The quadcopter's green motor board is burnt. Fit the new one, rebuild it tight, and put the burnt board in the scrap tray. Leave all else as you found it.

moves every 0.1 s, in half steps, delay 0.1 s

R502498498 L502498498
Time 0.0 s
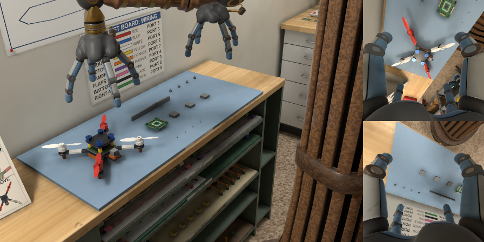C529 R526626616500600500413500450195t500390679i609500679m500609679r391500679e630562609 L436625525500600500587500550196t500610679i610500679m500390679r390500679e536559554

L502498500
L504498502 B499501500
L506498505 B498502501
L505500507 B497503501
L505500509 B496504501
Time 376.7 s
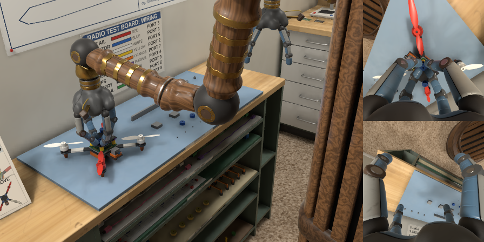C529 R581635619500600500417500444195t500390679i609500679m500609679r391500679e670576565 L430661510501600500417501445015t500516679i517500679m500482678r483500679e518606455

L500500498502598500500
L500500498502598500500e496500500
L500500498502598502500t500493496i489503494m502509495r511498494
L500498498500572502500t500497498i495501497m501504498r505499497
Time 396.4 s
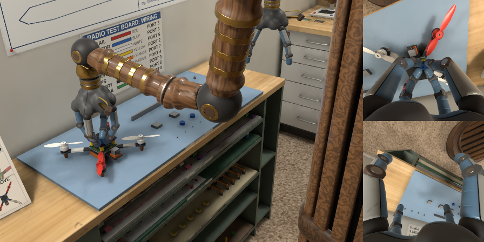C529 R581635619500600500417500444195t500390679i609500679m500609679r391500679e670576565 L430661510500600500481500402016t500518679i518500679m500482679r483500679e520605458

L500498498502520500500r508500496
L500498498502558500500
L500498496500588500500t500493497i489501495r509499495
L500500496500600500500t500492496i489502495m503510495r511498494
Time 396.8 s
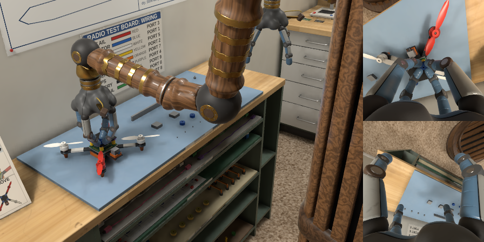C529 R581635619500600500417500444195t500390679i609500679m500609679r391500679e670576565 L431661510500600500454500411015t500517679i517498679m498483678r482502679e519606456

L500500498500600500500t500492496i488503494m505512494r513497493
L500500498502600500500i489504494
L500500496502600500500r513496493
L500500496500598500500e496500502
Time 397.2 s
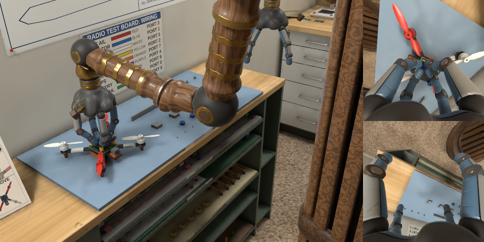C529 R581635619500600500417500444195t500390679i609500679m500609679r391500679e670576565 L430661510500600500405500468015t500517679i516498679m497483679r482502679e517606453

L500500498500596500500
L502498498502576500500t500496498i494503497m503506497r507497497
L502498496502542500500t500499500i500501500m501500500r500499500
L500498496500516500500t500501500i501501500m501499500r499499500
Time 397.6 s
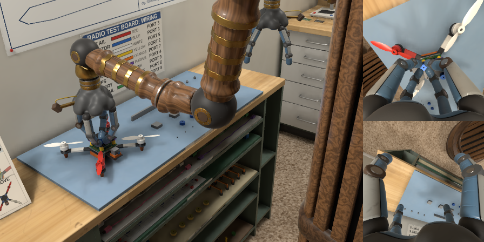C529 R581635619500600500417500444195t500390679i609500679m500609679r391500679e670576565 L431661510501600500404500528015t500517679i516497679m496483679r482503679e516606452

Lt500502500i502500500m500498500r498500500
Lt500502499i502500499m500498499r498500499
Lt500503499i503500499m500498499r497500499
Lt500506500i507501500m502494500r494499500
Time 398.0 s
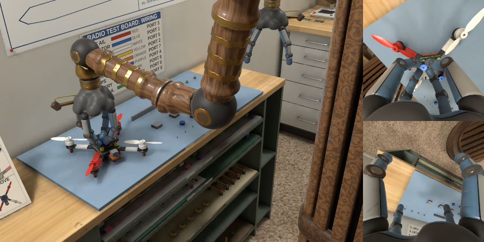C529 R581635619500600500417500444195t500390679i609500679m500609679r391500679e670576565 L431661510501600500405500532020t500519679i519498679m497480678r480502679e516606453

Lr495499500
Li504502501m502496501r497498501
L500498498r499499500
L500496498i501501500m501500500
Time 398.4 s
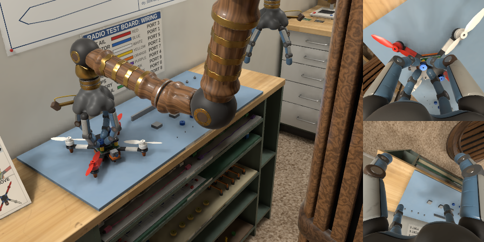C529 R581635619500600500417500444195t500390679i609500679m500609679r391500679e670576565 L431661510501600500405500532030t500525679i525499679m499475679r475501679e516606453

L500492498m501500500
L500484498
L502474498
L515474509500494500500
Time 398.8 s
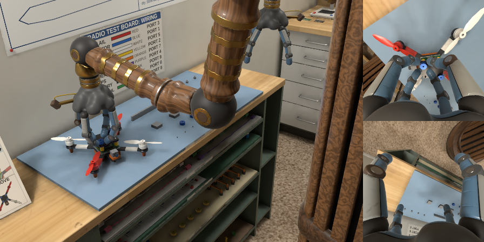C529 R581635619500600500417500444195t500390679i609500679m500609679r391500679e670576565 L431659510500600500405500532031t500525679i525500679m500475679r475501679e516606453

L530478525500486500500
L546488540500472500500
L557498552500456500500
L561504554500442500500
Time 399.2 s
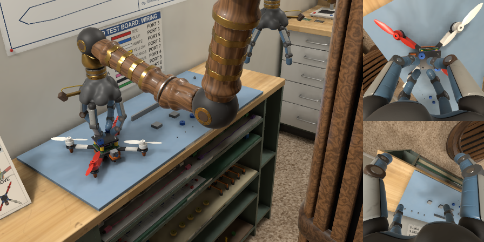C529 R581635619500600500417500444195t500390679i609500679m500609679r391500679e670576565 L437655515500600500402500520031t500525679i525500679m500475679r475501679e518606453

L561504554500432498500
L557506552500424498500e520496522
L554506547500422498500e522496522
L554506547500422498500
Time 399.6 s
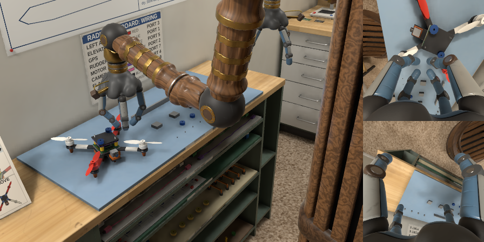C529 R581635619500600500417500444195t500390679i609500679m500609679r391500679e670576565 L450656528500600500404500471031t500525679i525500679m500475679r475501679e522606455

L554508545500420500500
L552508545500420500500
L552508545502420498500
L554508549502418498500
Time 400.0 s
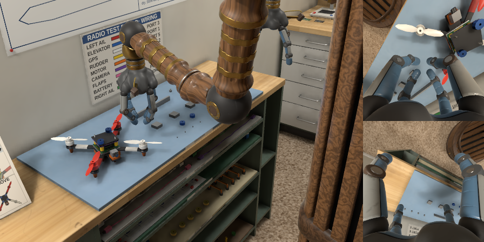C529 R581635619500600500417500444195t500390679i609500679m500609679r391500679e670576565 L462658538500600499438499421031t500525679i525500679m500475679r475501679e526606458

L556510549500418500500e527490533
L556510547500418500500e531488535
L556508547502418498500e531488535
L556508549502416498500
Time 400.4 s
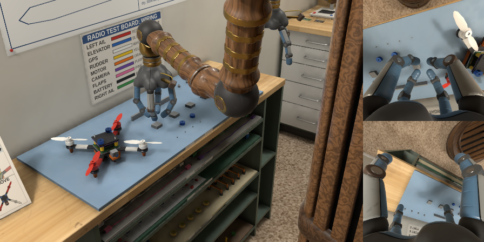C529 R581635619500600500417500444195t500390679i609500679m500609679r391500679e670576565 L476661551500600500504500400031t500525679i525500679m500475679r475501679e533604465

L558510550500416500500
L558510550500414500500
L559510552500412500500
L559510552500416500500
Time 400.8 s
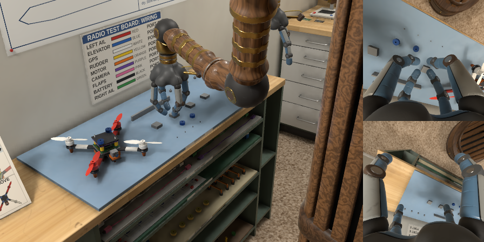C529 R581635619500600500417500444195t500390679i609500679m500609679r391500679e670576565 L488663562500600500564500423031t500525679i525500679m500475679r475501679e541600473

L558508550502424500500e544472548
L552506545502436500500
L543504536502452500500
L530504525500468500500
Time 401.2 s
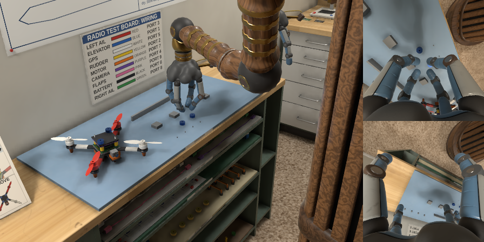C529 R581635619500600500417500444195t500390679i609500679m500609679r391500679e670576565 L501665574500600500594500467031t500525679i525500679m500475679r475501679e549595481

L517502514500482500500
L510500505
L504498500
L502498498502500500500
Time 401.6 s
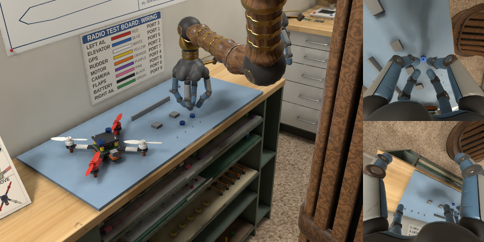C529 R581635619500600500417500444195t500390679i609500679m500609679r391500679e670576565 L504666577500600500598500478031t500525679i525500679m500475679r475501679e550593483

hold
hold
hold
L498504498
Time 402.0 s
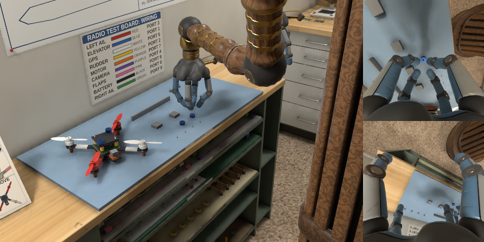C529 R581635619500600500417500444195t500390679i609500679m500609679r391500679e670576565 L505666577500600500598500478031t500525679i525500679m500475679r475501679e551594482

L498512498
L500522498
L500530496
L500534496
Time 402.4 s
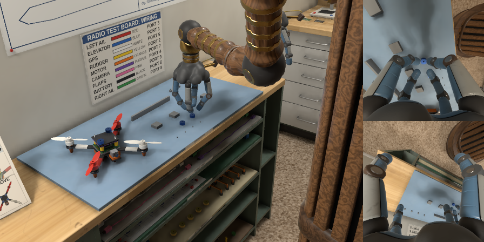C529 R581635619500600500417500444195t500390679i609500679m500609679r391500679e670576565 L504670577500600500598500478031t500525679i525500679m500475679r475501679e550594483

L500534498t500497500i497500500m500503500r502499500
L500524498t500495500i495500500m500505500r505499500
L500514498t500495500m500505500
Lt500495500i495500500m500506500r505500500
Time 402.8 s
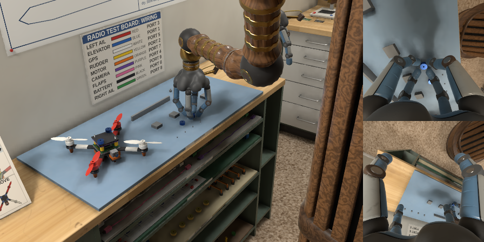C529 R581635619500600500417500444195t500390679i609500679m500609679r391500679e670576565 L504677577500600500598500478024t500522679i523500679m500478679r477500679e549594483

Lt500495500i495500500m500506500r505500500
Lt500495500i495500500m500506500r505500500
Lt500499500i494500500m500501500r506500500
Lt500498499i498500499m500504498r502500499
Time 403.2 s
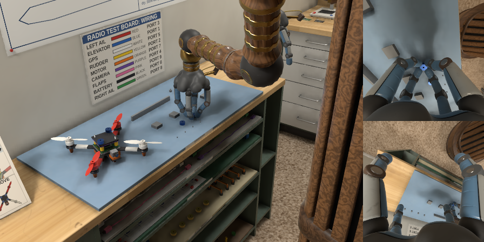C529 R581635619500600500417500444195t500390679i609500679m500609679r391500679e670576565 L505677577500600500598500478016t500518680i518500680m500482680r481500680e549594483

Lt500494497i494500496m500508495r507500496
Lt500491495i490500493m500513493r511500493
Lt500490494i488500493m500515492r513500492
Lm500514493
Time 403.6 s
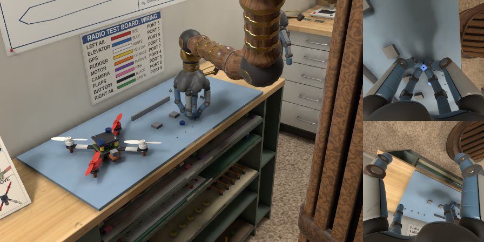C529 R581635619500600500417500444195t500390679i609500679m500609679r391500679e670576565 L505677577500600500598500478014t500517679i517500678m500483679r483499679e549594483

L498496496
L498492496t500491496m499514493r512501494
L500484498
L500478498
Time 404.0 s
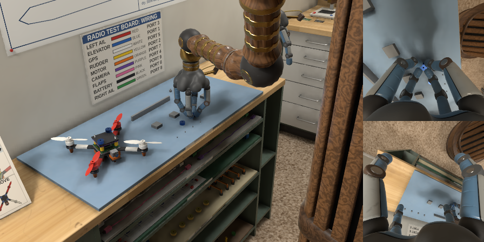C529 R581635619500600500417500444195t500390679i609500679m500609679r391500679e670576565 L504676577500600500598500478014t500517679i517500678m500483679r483500679e549594482

L498466496500494500500
L493458489500484500500
L478462476500470498500
L462474460500456498500e506500497
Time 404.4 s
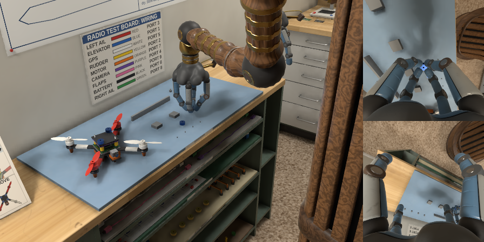C529 R581635619500600500417500444195t500390679i609500679m500609679r391500679e670576565 L503669576500600501599500487014t500517679i517500678m500483679r483500679e550594482

L449482447498440500500
L443486440498424500500
L439486438498412500500
L437486440498404500500e513494509
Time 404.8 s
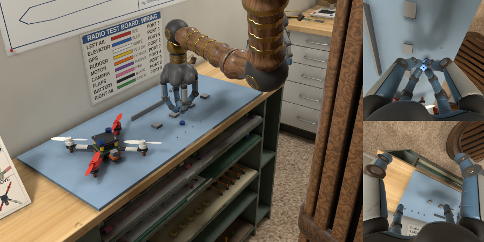C529 R581635619500600500417500444195t500390679i609500679m500609679r391500679e670576565 L492665565500600501593499536014t500517679i517500678m500483679r483500679e551596479

L439484440498400500500e518488518
L441484438498400500500e516484522
L441484438498400500500e516480528
L439486438498400500500e513476537
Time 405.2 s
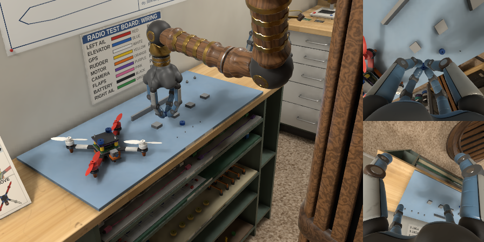C529 R581635619500600500417500444195t500390679i609500679m500609679r391500679e670576565 L479662552501600501543499590014t500517679i517500678m500483679r483500679e554594480

L437486438498400500500
L437484440498402502500
L439484440498402502500
L439484440498404500500
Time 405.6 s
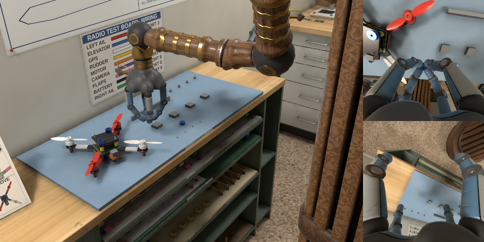C529 R581635619500600500417500444195t500390679i609500679m500609679r391500679e670576565 L463658538501600501460499592014t500517679i517500678m500483679r483500679e557587491

L443486442498414500500
L447488449498428502500
L456492458498444502500
L465494467498460502500
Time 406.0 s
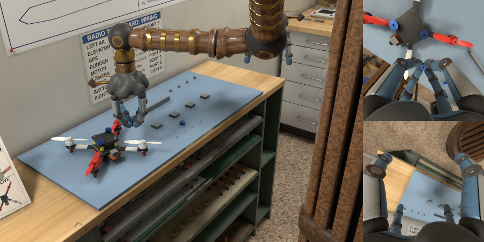C529 R581635619500600500417500444195t500390679i609500679m500609679r391500679e670576565 L453656528501600501420500560014t500517679i517500678m500483679r483500679e554581499

L476496476498476500500
L485496487500488500500e488484519
Le495486514
L498498496
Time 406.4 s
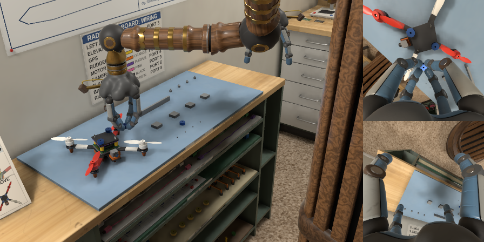C529 R581635619500600500417500444195t500390679i609500679m500609679r391500679e670576565 L449656524501600501411500545014t500517679i517500678m500483679r483500679e550578504

Le499492508
Le499486516
hold
hold
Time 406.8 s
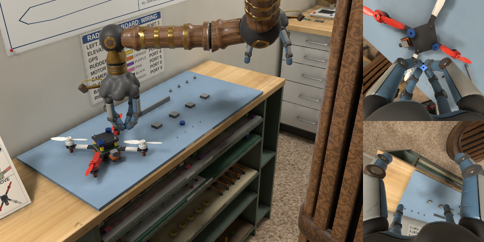C529 R581635619500600500417500444195t500390679i609500679m500609679r391500679e670576565 L449656524501600500411500546014t500517679i517500678m500483679r483500679e551576506

hold
L492500495500494500500
L482500494500484500500
L469500493500472500500e467474531
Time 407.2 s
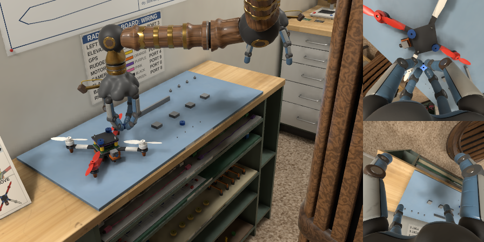C529 R581635619500600500417500444195t500390679i609500679m500609679r391500679e670576565 L448656523500600500409500542014t500517679i517500678m500483679r483500679e550575506

L453500492500464500500e451450552
L437500490500460500500e432442558
L427500487500462500500e419442553
L427500487500472502500t500490495i489500495e421460533
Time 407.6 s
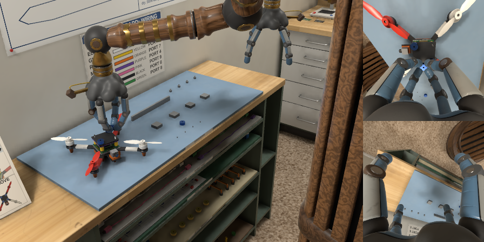C529 R581635619500600500417500444195t500390679i609500679m500609679r391500679e670576565 L434656522501600500401501513014t500517679i517500678m500483679r483500679e535563519

L437500488500482502500
L459508490
L478512494
L490514497
